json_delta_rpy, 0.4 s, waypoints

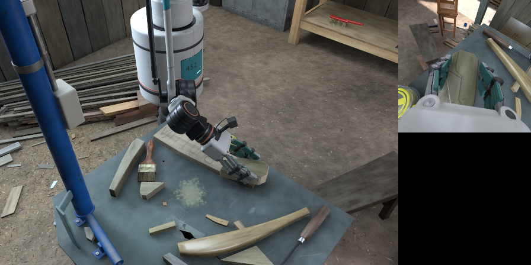R 637 -286 57, 69 38 -62, 48 -88 -1, 68. Camera 1001 -901 861, -49 53 -69, 74 68 0

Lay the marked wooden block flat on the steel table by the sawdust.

{"arm": {"position": {"x": -5.2, "y": -11.7, "z": 34.3}, "rotation": {"roll": -0.1, "pitch": -0.1, "yaw": 0.0}, "grip": 0.49}}
